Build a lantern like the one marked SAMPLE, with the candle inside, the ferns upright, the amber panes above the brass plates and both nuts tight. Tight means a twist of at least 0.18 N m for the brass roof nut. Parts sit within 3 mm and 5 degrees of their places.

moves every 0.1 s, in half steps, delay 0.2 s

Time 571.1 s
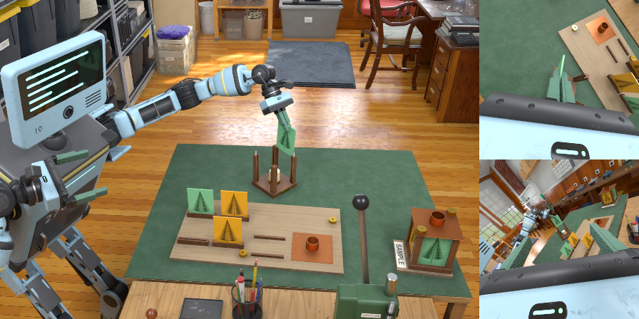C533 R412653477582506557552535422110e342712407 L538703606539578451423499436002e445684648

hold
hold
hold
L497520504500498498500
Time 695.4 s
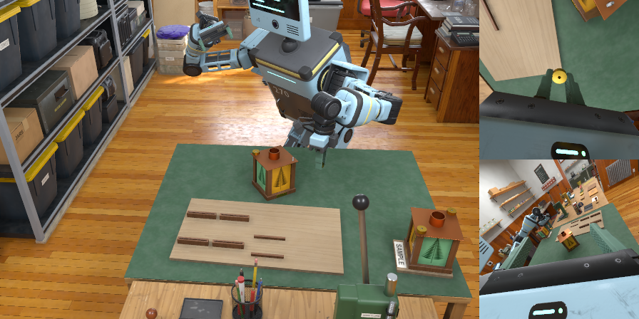C533 R474653704521506403408535482110e436711796 L561713566500600500544500590024e621682608

L486500528500464500500
L486500528500464500500e505494503
L486500528502464500500
L488498528502462500500
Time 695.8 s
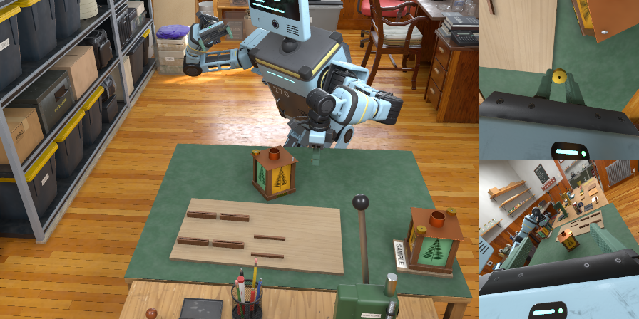C533 R474653704521506403408535482110e436711796 L558713572500600500517500598024e621682608

L486500528500462500500
L487500526500464500500
L486500528500464500500
L486500528500464500500
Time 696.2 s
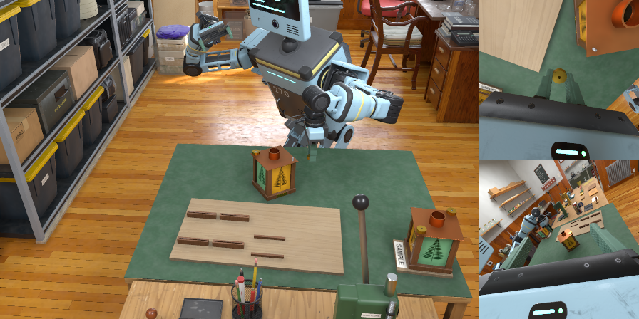C533 R474653704521506403408535482110e436711796 L555712578500600500489500599024e621681608

L486500528500464500500
L486500528500464502500
L486500528500462502500
L487500526502462500500
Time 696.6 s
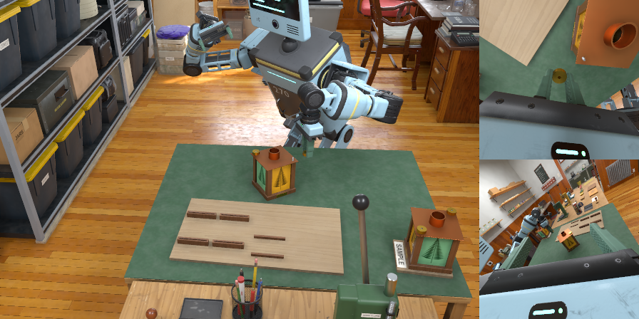C533 R474653704521506403408535482110e436711796 L552712584500600500463500593024e621681608

L487500526502464500500e496488501
L489500526500466500500e498488502
L489498522500470500500e494498499
L493502517500476500500e496500499
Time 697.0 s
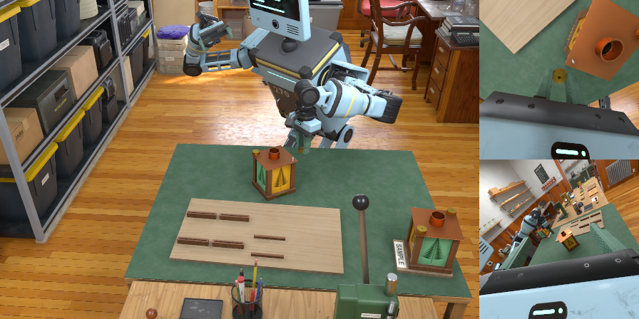C533 R474653704521506403408535482110e436711796 L549713590500600500438500579024e620680608

L493506513500482500500
L496514507500490500500
L499524504
L500518500
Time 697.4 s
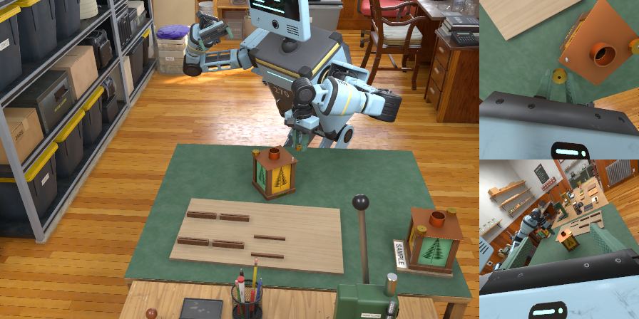C533 R474653704521506402408535482110e436711796 L547713594500600500426500567024e620680608

hold
L500500500
hold
L498500500
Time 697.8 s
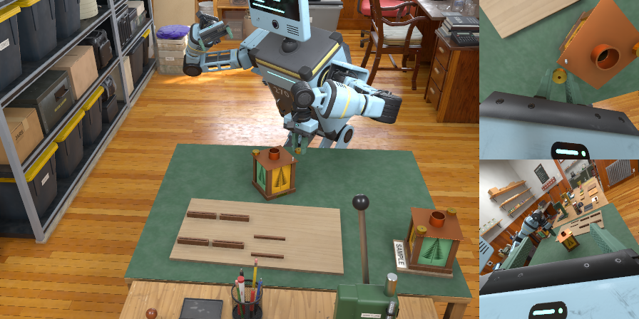C533 R474653704521506402408535482110e436711796 L547716594500600500426500567024e620681608

L489504496
L479508492500498500500
L478510489
L481508492
L489504496
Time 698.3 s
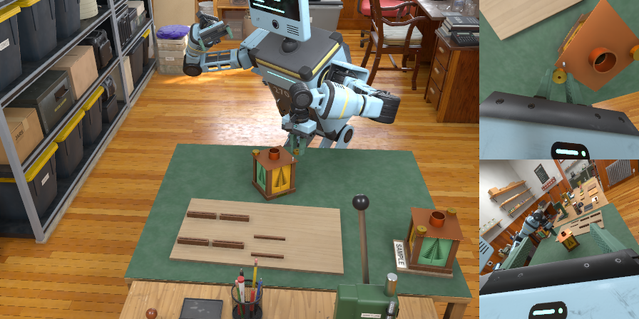C533 R474653704521506402408535482110e436711796 L544718593500600500425500566024e617681607

hold
hold
hold
hold
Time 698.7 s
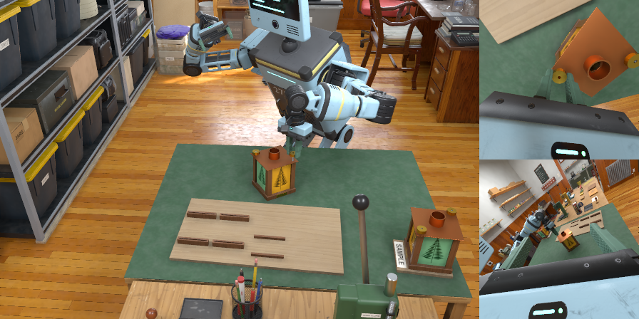C533 R474653704521506402408535482110e436711796 L542719592500600500425500566024e616681607

L500502500
L500506500
L500508500
L500510500
L500512500
L500512500
